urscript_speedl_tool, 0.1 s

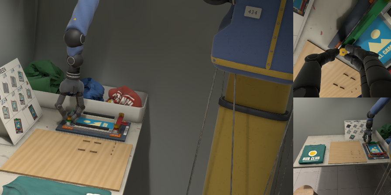R -251 731 2023, 0 100 0, 88 0 48, 14, tips 0 -19 176, 15 17 177, -15 17 177. Camera 803, 4 28 96, 99 -15 0

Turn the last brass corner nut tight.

speedl(in_tool([0.007, 0.004, 0.000, 0.00, -0.01, 1.80]), a=5)
rq_move(255)
set_thumb([0.000, 0.000, 0.000])
set_index([0.000, 0.000, 0.000])
set_middle([0.000, 0.000, 0.000])
